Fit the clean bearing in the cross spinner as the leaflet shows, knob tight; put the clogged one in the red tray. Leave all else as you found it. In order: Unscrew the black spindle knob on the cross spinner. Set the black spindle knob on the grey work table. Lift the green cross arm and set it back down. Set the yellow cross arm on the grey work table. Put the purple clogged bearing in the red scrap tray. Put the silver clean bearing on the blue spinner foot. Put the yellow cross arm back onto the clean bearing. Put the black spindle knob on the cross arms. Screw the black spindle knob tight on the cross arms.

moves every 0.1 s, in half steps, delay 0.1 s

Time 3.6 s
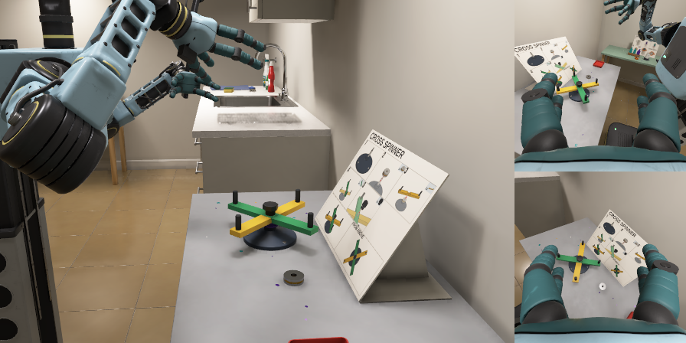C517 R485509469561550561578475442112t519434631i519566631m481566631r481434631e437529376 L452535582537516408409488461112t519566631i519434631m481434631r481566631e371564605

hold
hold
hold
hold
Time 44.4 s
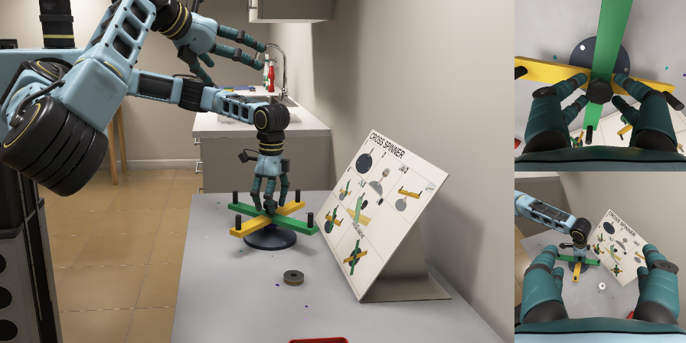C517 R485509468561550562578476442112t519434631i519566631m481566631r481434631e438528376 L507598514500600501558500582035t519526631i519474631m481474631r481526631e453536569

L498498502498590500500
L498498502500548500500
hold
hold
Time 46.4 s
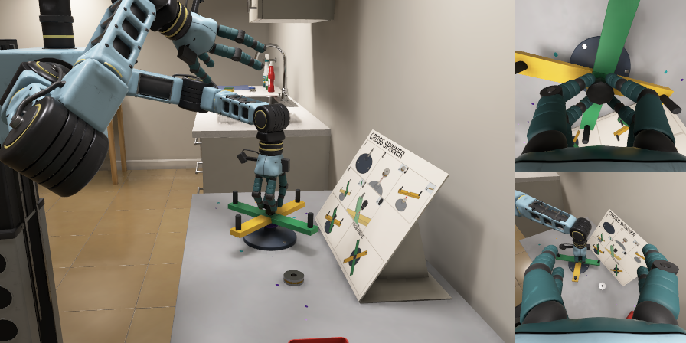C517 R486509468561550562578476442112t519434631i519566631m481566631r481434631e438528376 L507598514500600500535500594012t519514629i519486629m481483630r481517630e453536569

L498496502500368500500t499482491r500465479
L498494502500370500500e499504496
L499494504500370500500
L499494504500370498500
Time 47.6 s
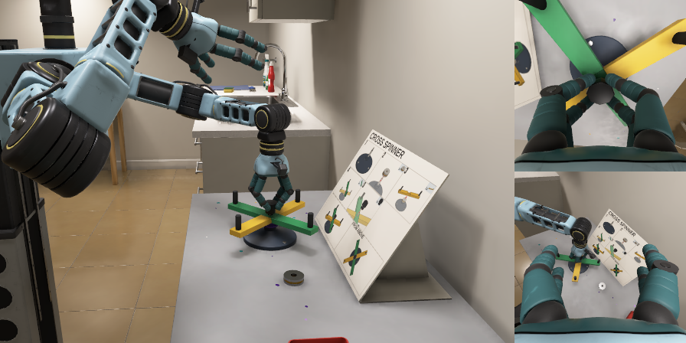C517 R486509468561550562578476442112t519434631i519566631m481566631r481434631e438529376 L507598514500600500407500463012t519514629i519486629m481484630r481517630e452542568

L496492503500370500500
L496492503500370500500
L496492503500376498500
L496496503502412498500
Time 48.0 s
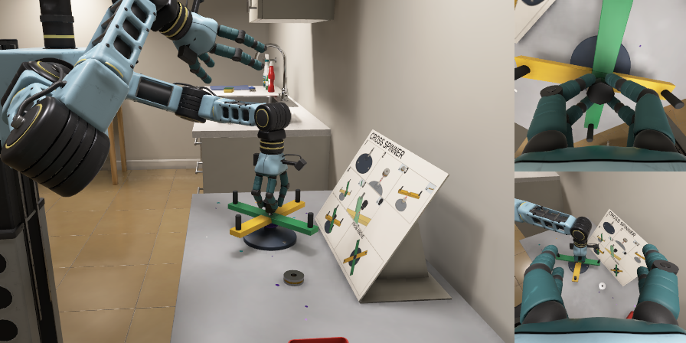C517 R486509468561550562578476442112t519434631i519566631m481566631r481434631e438528376 L507598514499600500450500413012t519514629i519486629m481484630r481517630e452543568

hold
L496500501500484500500
Lt499485493i500528483m500531482r500469482
Lt499490496i500522489m500524488r500475488
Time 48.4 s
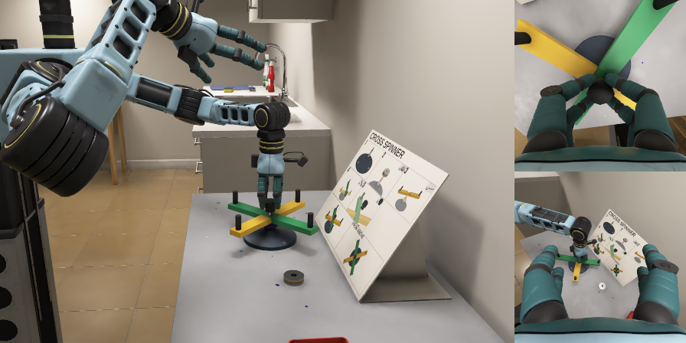C517 R486509468561550562578476442112t519434631i519566631m481566631r481434631e438528376 L507597514500600500487500401012t519514629i519486629m481484630r481517630e451545567

hold
L498486502
L498466502
L488452500500502500500
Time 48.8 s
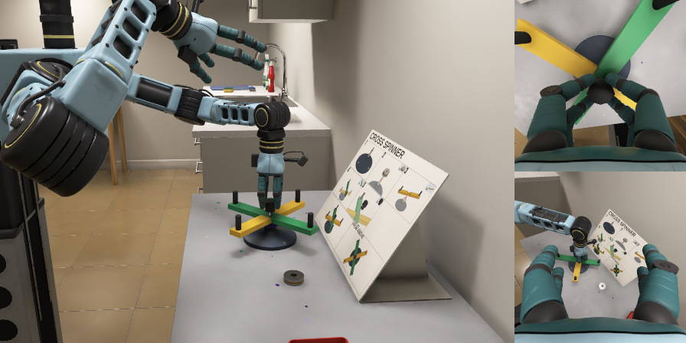C517 R486509468561550562578476442112t519434631i519566631m481566631r481434631e438528376 L507596514500600500487500401013t519515629i519486629m481484630r481518630e451545567

L469454497500504500500
L442478496500510500500e493500530
L420516493500520500500t499486494i501525486m501528485r501470484
L401548490500526502500t499484493i501528484m501531482r501467481
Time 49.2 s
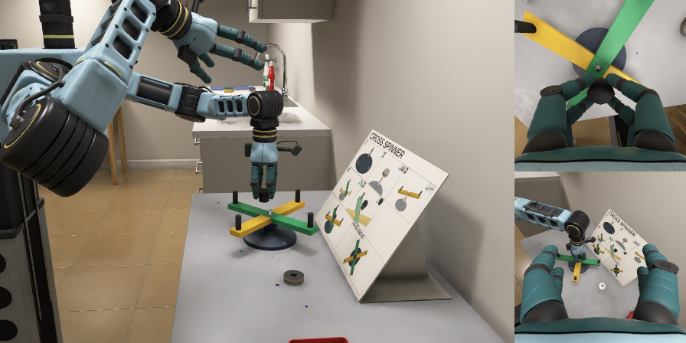C517 R486509468561550562578476442112t519434631i519566631m481566631r481434631e438528376 L503590514500600500485500401013t519515629i519486629m481484630r481518630e451543570

L390568488500530502500t499482491i501531481m501534479r501464478
L389572488500532502500
L389574488500532502500
L401572490500526502500t499483492i501531481m501534479
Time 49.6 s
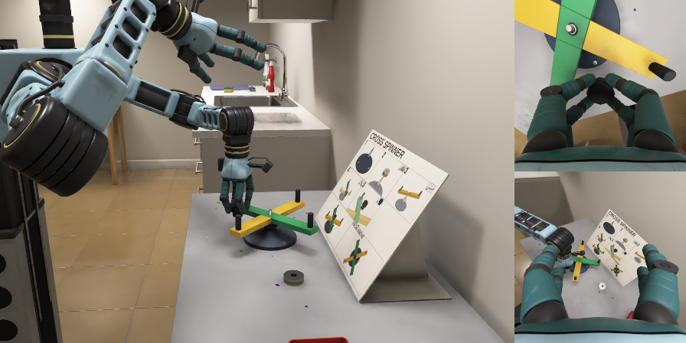C517 R485509468561550562578476442112t519434631i519566631m481566631r481434631e438528376 L484601511501600501467501406012t520514629i519486629m481484630r481517630e446550577

L426570492500518502500e476530514
L455562495e485522505
L478554500t499485494i501528484m501530483r501468482e490516500
L490538500t499483492i501531481m501533479r501465478
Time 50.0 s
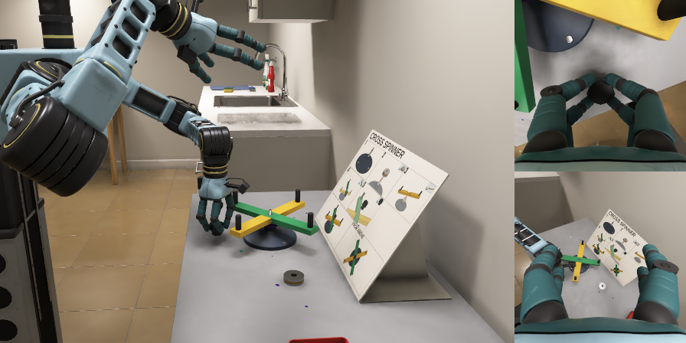C517 R485509468561550562578476442112t519434631i519566631m481566631r481434631e438528376 L473612510501600501458501409012t520514629i519486629m481484630r481517630e442556580

L496522501t499488496i501524487m501527486r501471485
Lt498490496i501521489m501524488r501474487
Li501521489m501524488r501474487
Li501521489m501524488r501474487
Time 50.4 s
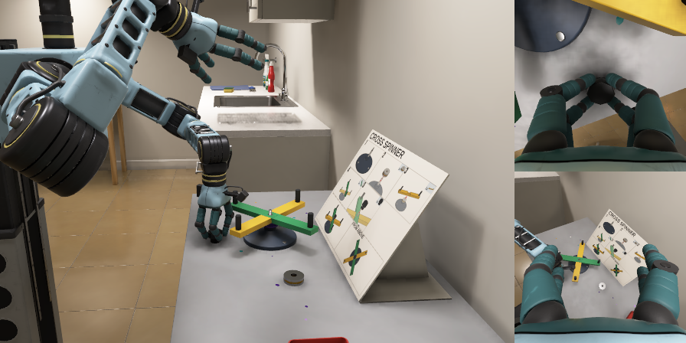C517 R486509468561550562578476442112t519434631i519566631m481566631r481434631e438528376 L472617510500600501457501410012t520515629i519486629m481484630r481518630e441557579

hold
Lt499492497i501516493m501519492r501479491
Lt500497499i500506498m500507498r500493498
Lt500501500i500499500m500499500r500501500
Lt500503500i500497500m500497500r500503500
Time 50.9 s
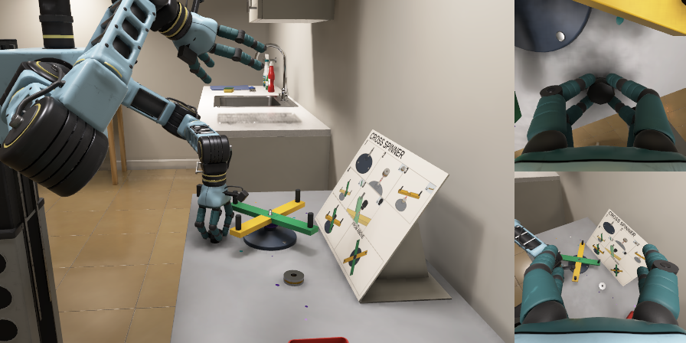C517 R486509468561550562578476442112t519434631i519566631m481566631r481434631e438528376 L472617510500600501457501410014t519516629i519485629m481483631r481519630e441557579

Lt500505500i500495500m500496500r500504500
Lt499514501i500485501m500487500r500512500
Lt499516501i500483501m500485500r500514500
Lt499511501i500487501m500490500r500509500
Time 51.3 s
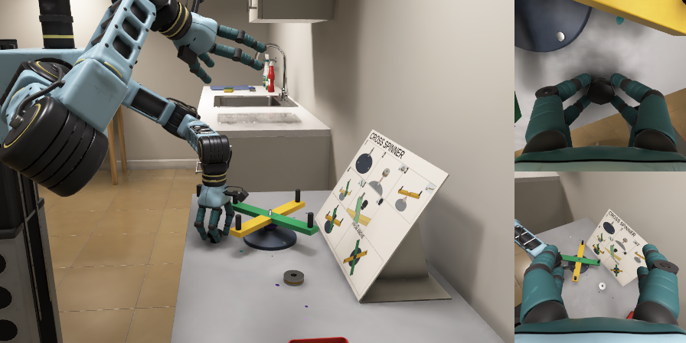C517 R486509468561550562578476442112t519434631i519566631m481566631r481434631e438528376 L472617510500600501457501410025t519521630i519480630m481478631r481523631e441557579

Lt500504501i500495501m500496500r500503500
hold
hold
Lt500499500
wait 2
L498494502
L498474502
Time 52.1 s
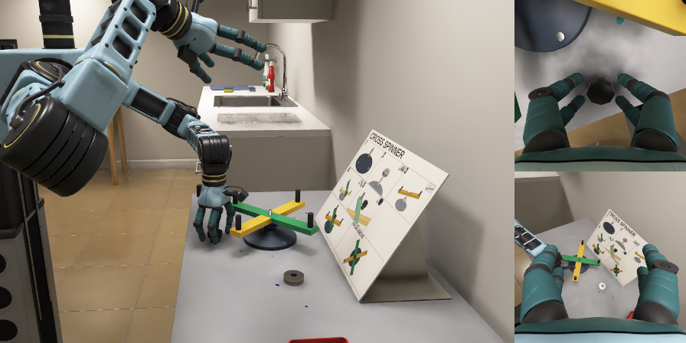C517 R486509468561550562578476442112t519434631i519566631m481566631r481434631e438528376 L472617510500600501457501410046t519531631i519469631m481468631r481531631e441557579

L498452502
L505434503495502493500
L511428504491504483500
L515432508485508474500
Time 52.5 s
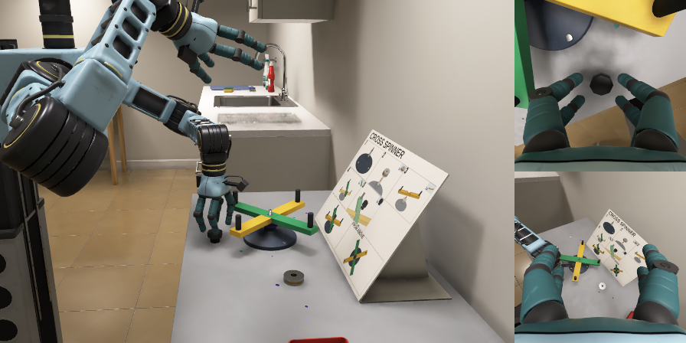C517 R486509468561550562578476442112t519434631i519566631m481566631r481434631e438528376 L472610510501600500457501410046t519531631i519469631m481468631r481531631e441556580

L518440509482510467500
L522446510479512461500
L526452512479512459500
L533458515477512459500e465484557
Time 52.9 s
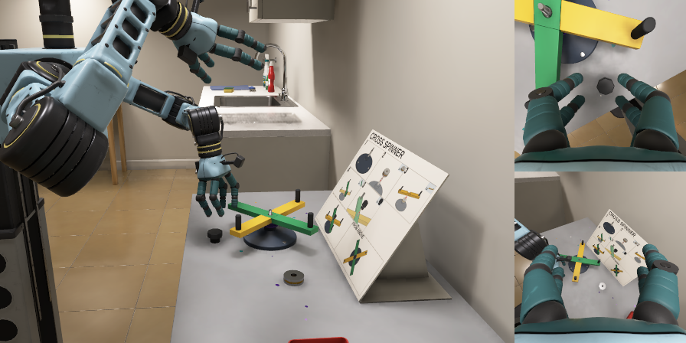C517 R486509468561550562578476442112t519434631i519566631m481566631r481434631e438528376 L476600511519598490452500412046t519531631i519469631m481468631r481531631e439553588

L539466516477512459500
L545474517475512460500
L548484518475512462500
L552490518473512462500
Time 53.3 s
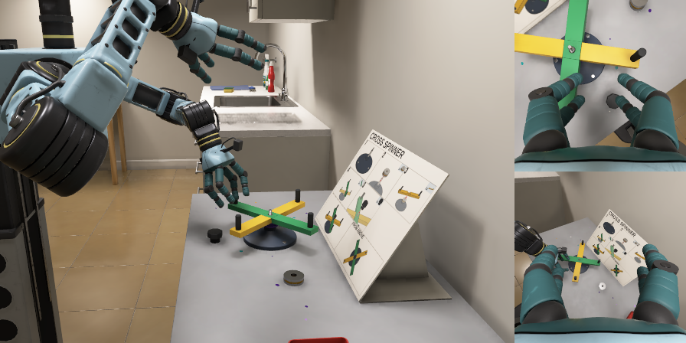C517 R486509469561550562578476442112t519434631i519566631m481566631r481434631e438528376 L484593513542587473446500416046t519531631i519469631m481468631r481531631e432551597

L552496518473512462500
L554498519471510460500
L554500519471510460500
L552502520471510462500
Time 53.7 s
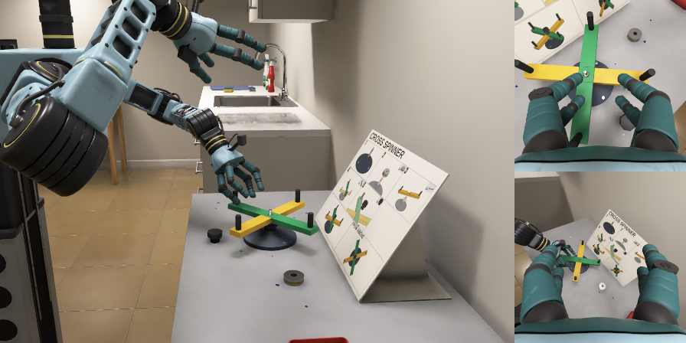C517 R485509469561550562578476442112t519434631i519566631m481566631r481434631e438528376 L494591515557570458440500420046t519531631i519469631m481469631r481531631e424551604

L548502518474512466500
L533502513482508477500
L515500508489504486500
L505500503
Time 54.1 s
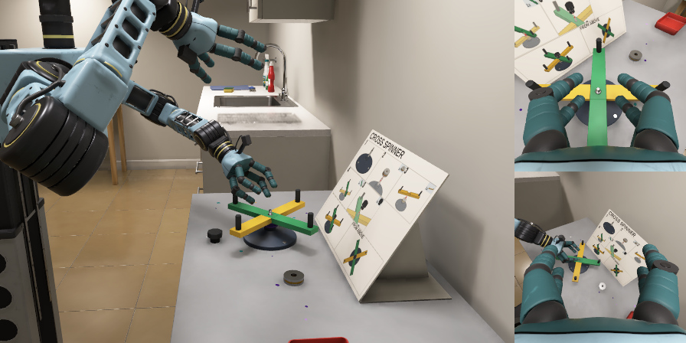C517 R486509469561550562578476442112t519434631i519566631m481566631r481434631e438528376 L502591518565553446436500423046t519531631i519469631m481469631r481531631e418553607

hold
hold
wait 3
L498500498
hold
